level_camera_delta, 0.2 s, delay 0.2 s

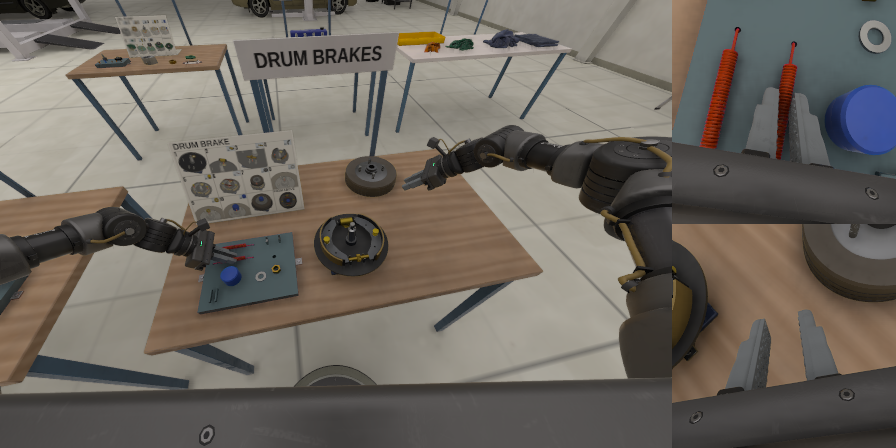R 245 510 589, -64 72 27, 39 1 92, 25. L -333 627 366, 63 77 13, 20 0 -98, 11. Base. Head -1 51. Camera 643, 0 78 63, 100 0 0

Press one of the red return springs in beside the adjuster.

R500500500 L507478500500500500489 B500500500
